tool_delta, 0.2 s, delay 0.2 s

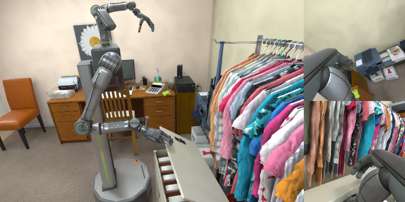R 60 712 941, 63 78 5, 58 -42 -70, 55, tips 17 18 148, 28 91 149, 7 91 149, -12 48 79, -26 46 71. L -58 30 1796, 0 100 0, -97 0 -24, 114, tips 18 13 147, 25 -124 148, 5 -124 149, -15 -125 145, -33 -123 122. Camera 1637, -2 40 92, 100 6 0

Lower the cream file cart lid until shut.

R434442537499486490497t501503500i500500500m500500500r500500499l500500500 L500500500500500500500
